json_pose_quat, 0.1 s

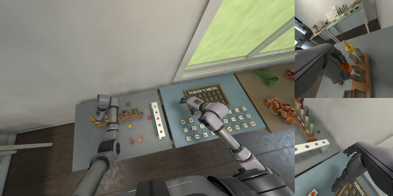R 350 -330 1092, 0 0 -100, 91 42 0, 96, tips 15 -12 123, 26 105 124, 5 106 125, -16 106 122, -40 102 103. L 451 320 961, -1 -2 -100, 55 -83 1, 30, tips 16 -23 124, 22 -68 125, 5 -68 125, -12 -43 56, -28 -41 50. Base. Camera 215 -11 1789, 35 -7 -93, -20 -98 0
{"right": {"position": [0.350, -0.330, 1.092], "rotation": [0.000, -0.538, -0.843, 0.000], "gripper": 0.096, "thumb": [0.015, -0.012, 0.123], "index": [0.026, 0.105, 0.124], "middle": [0.005, 0.106, 0.125], "ring": [-0.016, 0.106, 0.122], "little": [-0.040, 0.102, 0.103]}, "left": {"position": [0.451, 0.320, 0.961], "rotation": [0.009, 0.957, 0.289, -0.008], "gripper": 0.030, "thumb": [0.016, -0.023, 0.124], "index": [0.022, -0.068, 0.125], "middle": [0.005, -0.068, 0.125], "ring": [-0.012, -0.043, 0.056], "little": [-0.028, -0.041, 0.050]}, "base": [0.000, 0.000, 0.000]}

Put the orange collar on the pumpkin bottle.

{"left": {"position": [0.451, 0.319, 0.960], "rotation": [0.003, 1.000, 0.019, -0.008], "gripper": 0.015, "thumb": [0.019, -0.048, 0.117], "index": [0.021, -0.056, 0.122], "middle": [0.005, -0.056, 0.121], "little": [-0.027, -0.040, 0.051]}}
